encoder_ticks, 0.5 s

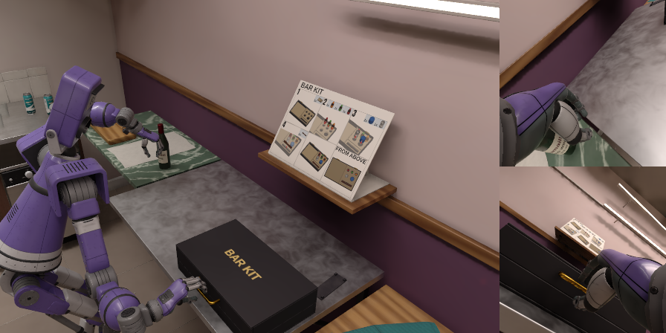R joints 24 21 91 87 96 -89 -72, 269 -600 82, 82 0 -57, 57 0 82, 32, tips 15 24 124, 21 71 125, 4 72 126, -12 70 122. L joints 137 70 -109 115 81 -52 24, 514 241 150, 0 0 -100, -91 42 0, 24, tips 15 -27 124, 21 -66 125, 4 -66 125, -13 -67 122. Torso joints 411. Base. Camera -171 -1491 1077, 52 71 -48, 81 -59 0
2319,2291,3082,3039,3141,1035,1234,32,15,24,124,21,71,125,4,72,126,-12,70,122,3608,2845,810,3357,2973,1455,2324,24,15,-27,124,21,-66,125,4,-66,125,-13,-67,122,411,0,0,2048

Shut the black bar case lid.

2259,2343,3152,3120,3193,1009,1375,30,15,24,124,21,69,125,4,70,125,-12,70,121,3608,2845,810,3357,2973,1455,2324,25,15,-26,124,21,-67,125,4,-67,125,-13,-66,122,411,0,0,2048
